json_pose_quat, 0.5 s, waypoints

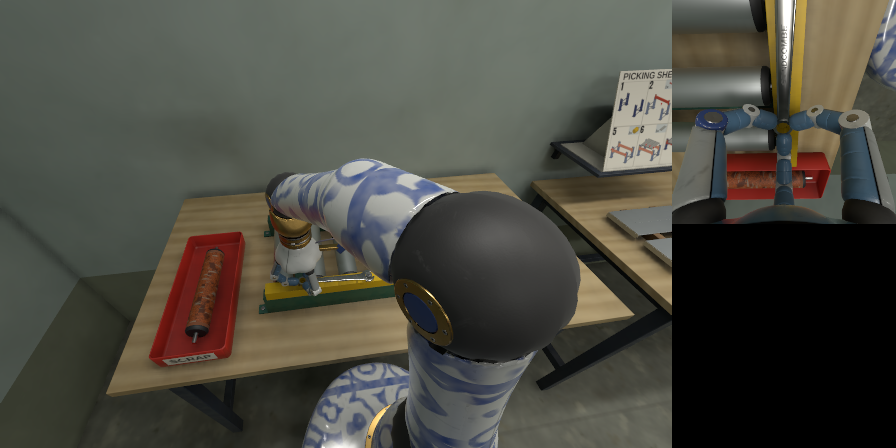R 373 164 95, 0 0 -100, -85 52 0, 17, tips 0 -17 131, 13 8 130, -14 8 131. Base. Camera 21 140 620, 71 -10 -70, -14 -99 0
{"arm": {"position": [0.373, 0.164, 0.095], "rotation": [0.003, 0.490, -0.872, 0.001], "gripper": 0.017, "thumb": [0.000, -0.017, 0.131], "index": [0.013, 0.008, 0.130], "middle": [-0.014, 0.008, 0.131]}, "base": [0.000, 0.000, 0.000]}

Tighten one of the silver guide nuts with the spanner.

{"arm": {"position": [0.390, 0.161, 0.098], "rotation": [0.002, 0.434, -0.901, 0.000], "gripper": 0.002, "thumb": [0.000, -0.006, 0.123], "index": [-0.002, -0.001, 0.119], "middle": [0.003, -0.002, 0.118]}}
